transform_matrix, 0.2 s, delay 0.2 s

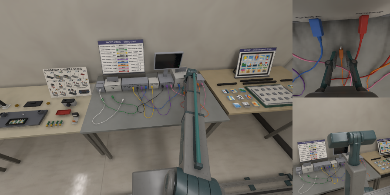R 809 -293 871, 4 0 -100, -2 -100 0, 26. Base. Camera 34 162 1659, 68 -7 -73, -10 -100 0
matrix: 0.999 -0.022 0.038 0.809 -0.022 -1.000 -0.004 -0.293 0.038 0.003 -0.999 0.871; gripper: 0.026
base: 0.000 0.000 0.000

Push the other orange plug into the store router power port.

matrix: 0.999 -0.031 0.038 0.809 -0.031 -1.000 -0.004 -0.293 0.038 0.003 -0.999 0.871; gripper: 0.000
